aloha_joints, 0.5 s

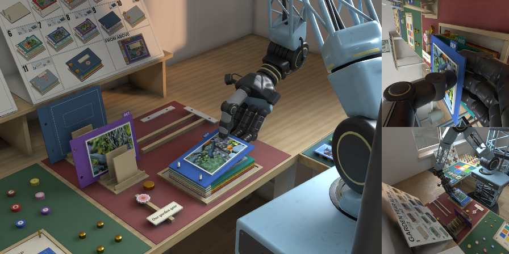R joints 12 38 -21 123 54 82 10, 495 -29 78, -10 86 -50, 6 -50 -86, 0, tips 0 4 168, 30 25 177, 0 25 177, -30 25 177. Torso joints 360. Camera -335 735 747, 68 -54 -50, -62 -78 0
[0.213, 0.672, -0.367, 2.145, 0.935, 1.434, 0.167, 0.00, 0.000, 0.004, 0.168, 0.030, 0.025, 0.177, 0.000, 0.025, 0.177, -0.030, 0.025, 0.177, 0.360]

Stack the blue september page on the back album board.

[0.221, 0.633, -0.404, 2.085, 0.875, 1.450, 0.226, 0.00, 0.000, 0.003, 0.168, 0.030, 0.026, 0.177, 0.000, 0.026, 0.177, -0.030, 0.026, 0.177, 0.360]
